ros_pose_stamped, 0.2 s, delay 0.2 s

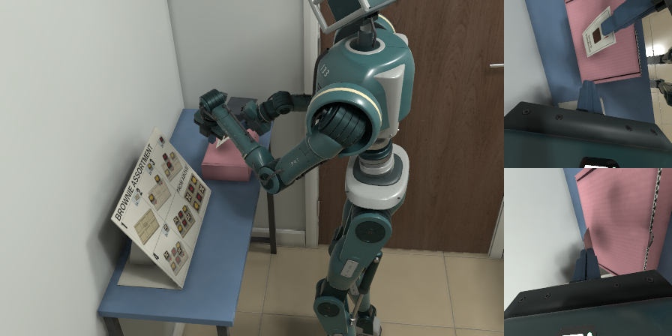R 468 -152 134, 82 12 -57, -56 -9 -82, 0. L 509 -49 168, 21 -33 -92, -90 30 -32, 0. Base. Camera -104 1393 1273, 25 -74 -62, -96 -27 -6
right_pose: {position: {x: 0.4685, y: -0.1520, z: 0.1335}, orientation: {x: -0.671, y: 0.577, z: -0.305, w: 0.352}}
right_gripper: {position: 0.0004}
left_pose: {position: {x: 0.5093, y: -0.0494, z: 0.1681}, orientation: {x: 0.557, y: -0.806, z: 0.200, w: 0.005}}
left_gripper: {position: 0.0000}
base: {forward: 0.0000, left: 0.0000, turn_left: 0.000}

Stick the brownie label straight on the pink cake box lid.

right_pose: {position: {x: 0.4685, y: -0.1520, z: 0.1336}, orientation: {x: -0.671, y: 0.577, z: -0.305, w: 0.352}}
right_gripper: {position: 0.0043}
left_pose: {position: {x: 0.5175, y: -0.0775, z: 0.1712}, orientation: {x: 0.613, y: -0.745, z: 0.228, w: 0.132}}
base: {forward: -0.0001, left: 0.0000, turn_left: 0.000}
